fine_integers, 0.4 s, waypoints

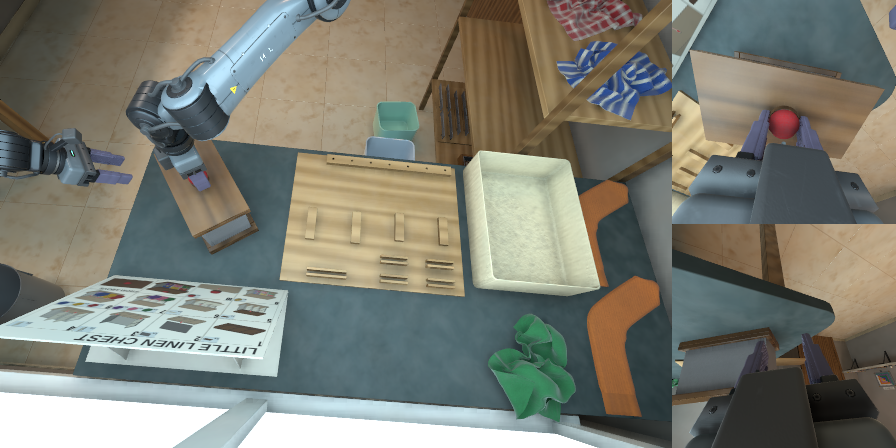R 61 -226 90, -9 61 -78, -99 -15 -1, 50. L 194 -46 161, 0 -1 -100, -99 -15 0, 41. Base. Camera 637 55 796, -32 21 -92, 39 92 7
6134,-22604,9007,-19836,17084,6843,5001,19437,-4617,16135,23740,-20470,42,4082,0,0,0

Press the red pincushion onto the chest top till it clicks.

6187,-22581,8989,-19835,17080,6840,5001,19530,-4598,15648,23771,-20465,51,3388,-31,41,-1
